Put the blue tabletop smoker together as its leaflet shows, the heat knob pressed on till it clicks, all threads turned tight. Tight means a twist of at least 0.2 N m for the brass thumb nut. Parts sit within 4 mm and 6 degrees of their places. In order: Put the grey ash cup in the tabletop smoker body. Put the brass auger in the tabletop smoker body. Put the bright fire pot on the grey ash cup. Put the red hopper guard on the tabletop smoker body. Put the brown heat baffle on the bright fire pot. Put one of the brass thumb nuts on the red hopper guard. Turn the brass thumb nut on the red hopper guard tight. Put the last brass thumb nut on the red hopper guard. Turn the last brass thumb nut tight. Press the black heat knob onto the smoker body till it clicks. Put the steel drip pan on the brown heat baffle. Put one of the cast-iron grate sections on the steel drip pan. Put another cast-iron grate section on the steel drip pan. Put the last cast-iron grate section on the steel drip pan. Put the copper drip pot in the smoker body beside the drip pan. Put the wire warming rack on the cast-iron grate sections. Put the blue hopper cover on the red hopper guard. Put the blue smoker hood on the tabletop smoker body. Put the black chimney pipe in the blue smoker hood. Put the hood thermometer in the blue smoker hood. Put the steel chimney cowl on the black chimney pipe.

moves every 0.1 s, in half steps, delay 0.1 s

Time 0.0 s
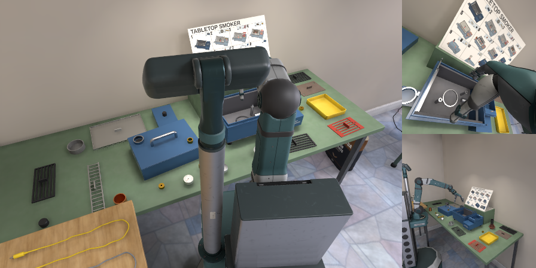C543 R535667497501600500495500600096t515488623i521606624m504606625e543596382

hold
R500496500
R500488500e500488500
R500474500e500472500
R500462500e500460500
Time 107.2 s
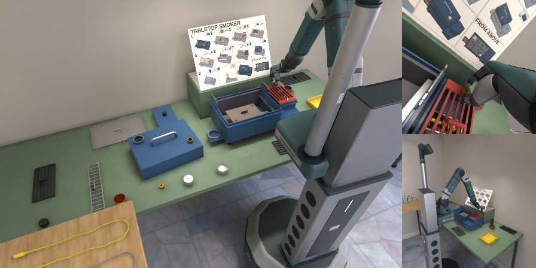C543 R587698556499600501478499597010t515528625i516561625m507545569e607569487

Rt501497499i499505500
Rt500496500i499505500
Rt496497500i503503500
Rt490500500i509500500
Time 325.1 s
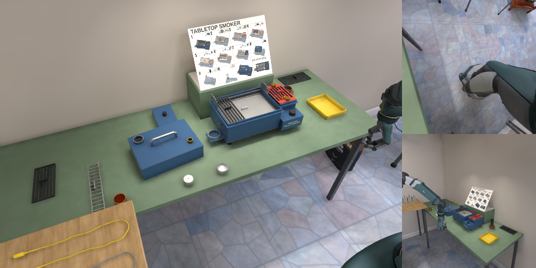C543 R653691436448582524564557449000t547563609i520547621m505541612e641578367

B510501491
R497502503 B521500481
R501502502 B531500469
B540499460
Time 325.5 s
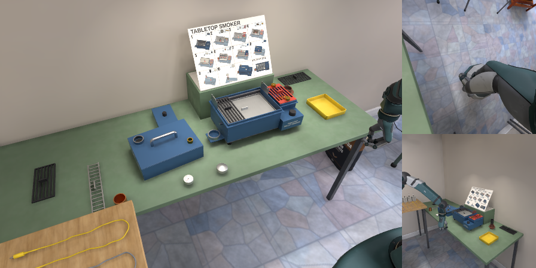C543 R655691440449582526563557447000t547563609i520547621m505541612e642578370

B549498453
R501502502 B556498448
B561497444
B564496439
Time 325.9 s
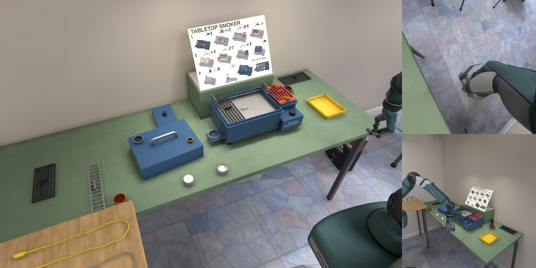C543 R667691457452582533555557439000t547563609i520547621m505541612e644578387

R502500499 B567496437
R502500499 B568496439
B567496440
B564496442
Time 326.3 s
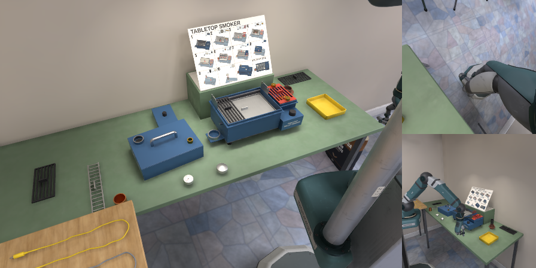C543 R687691475459582541543557430000t547563609i520547621m505541612e652578410

B559496447
B553497453
R500500500 B546498462
B537498469
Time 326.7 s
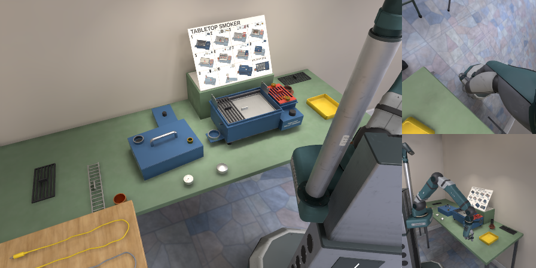C543 R707691488466582547531557424000t547563609i520547621m505541612e662578430

B527499477
B516499487
R498498499 B507499496
B507499508
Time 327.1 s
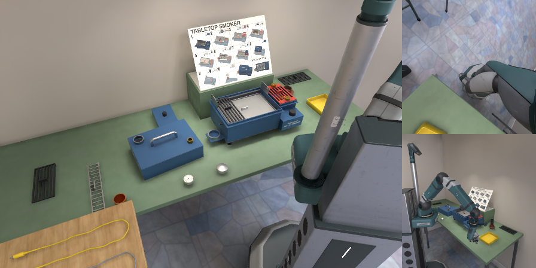C543 R715691493469582549526556422000t547563609i520547621m505541612e668578440

B517499522
R499502504 B529500537
R498504509 B538501552
R495500505 B546502563
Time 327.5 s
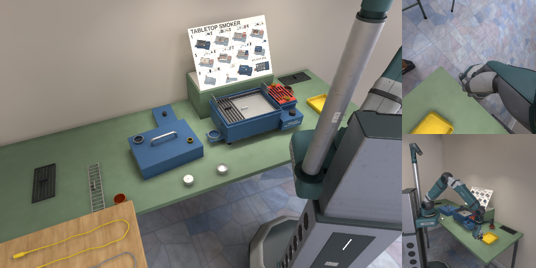C543 R708691508466582546532557424000t547563609i520547621m505541612e666578449

B553503570
B557504575
B559504577
B558504575
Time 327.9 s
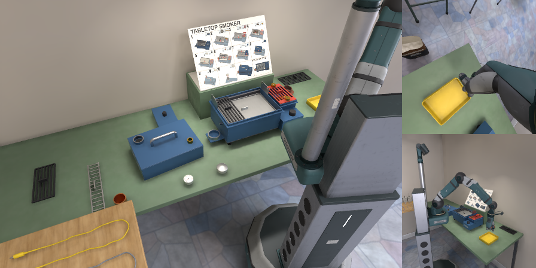C543 R682691546457582538547557432000t547563609i520547621m505541612e654578478

B554504570
B548503563
B541502552
B532502540
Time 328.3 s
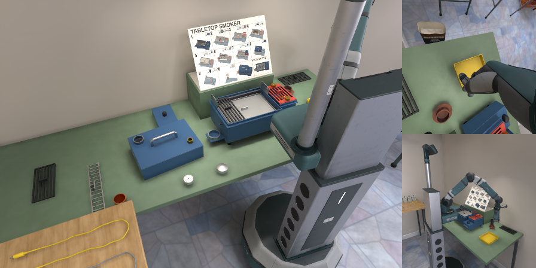C543 R650691577450582529560556443000t547563609i520547621m505541612e635578506

R503498497 B521501527
B509501511
R505498497
hold
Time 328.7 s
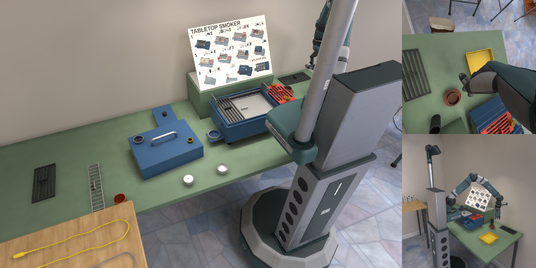C543 R638691586448582525563556447000t547563609i520547621m505541612e626578516

hold
hold
hold
hold
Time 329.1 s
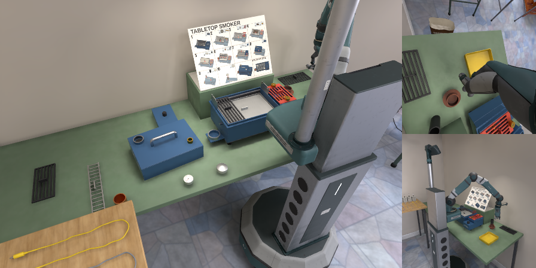C543 R639691586448582525563557447000t547563609i520547621m505541612e626578516

hold
R497510519501508498500 B500500500
R496522540503518497500
R494532557503524495500
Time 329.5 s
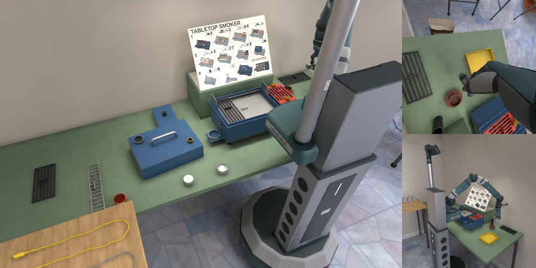C543 R639692588450582528561556445000t547563609i520547621m505541612e626579517

R493538568505530495500
R490542575505534495500
R491542577505534495500
R491544577507534496500
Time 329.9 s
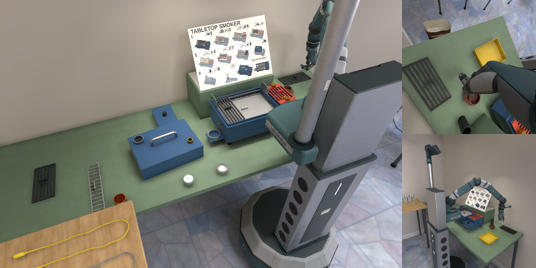C543 R637701604461583540549556434000t547563609i520547621m505541612e626589527

R490544575507536496500
R490546575507536496500
R492550574508534498500
R493558562506528498500
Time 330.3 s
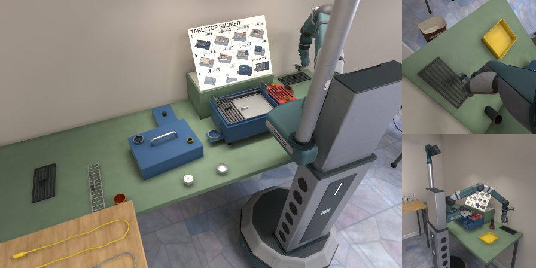C543 R636711621475582552532558425000t547563609i520547621m505541612e624605536

R493562545506522498500
R496554526504512499500
R499542513504506499500
R501524504502502499500
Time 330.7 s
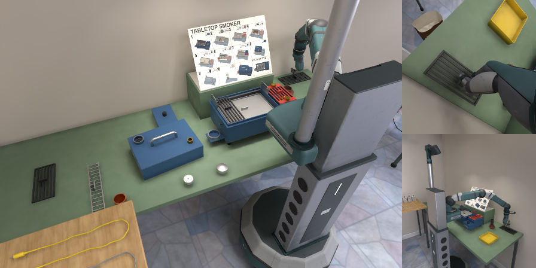C543 R635723629483580557522559423000t547563609i520547621m505541612e622622542

hold
hold
hold
hold
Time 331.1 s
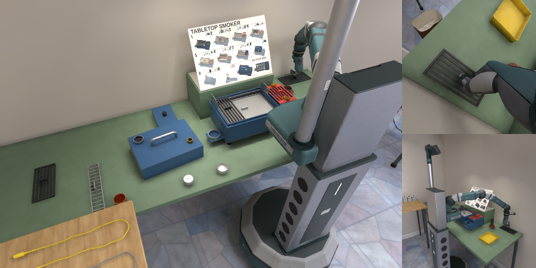C543 R635725630483580558522560423000t547563609i520547621m505541612e622625543

hold
R502500499
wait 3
R500514500
R499526498
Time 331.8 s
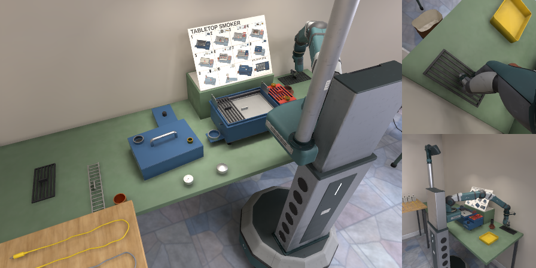C543 R635725630483580558522560423000t547563609i520547621m505541612e623625543

R499532498
R498532499
R500526500
R500518500
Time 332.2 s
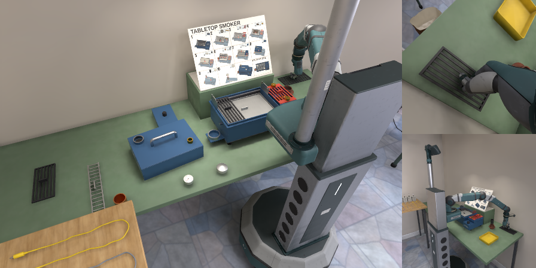C543 R635731629483580558522560423000t547563609i520547621m505541612e623629543

R500510500
hold
R500500500
hold
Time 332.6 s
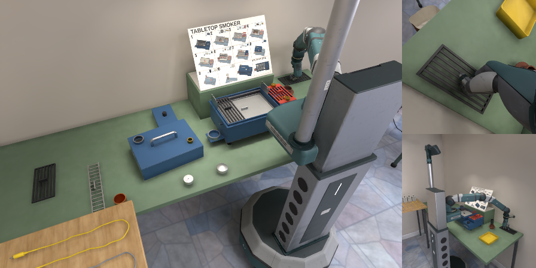C543 R635734629483580558522560423000t547563609i520547621m505541612e623632544

Rt491500502
Rt485500503
Rt484500502
Rt481498504i501500501
Rt480498504
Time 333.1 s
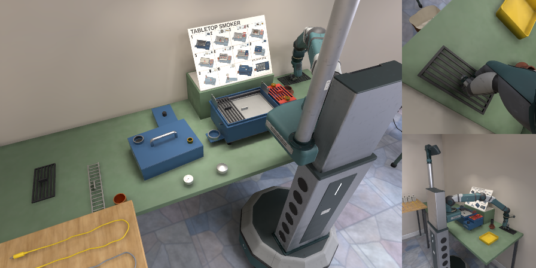C543 R635733629483580558522560423000t539563610i520547621m505541612e623631544

Rt480501503
Ri502499500
Rt480501503
Rt480500504i502498499
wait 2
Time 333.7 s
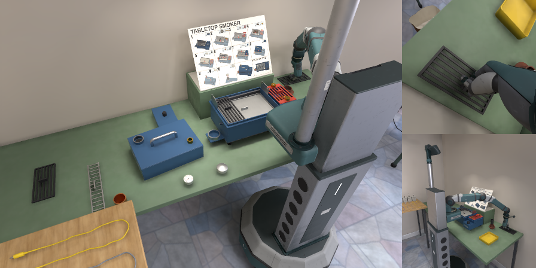C543 R635733629483580557522560423000t540564611i521549622m505541612e623631544

R501504502502500499500
hold
hold
R500478500
R499448498502498499500
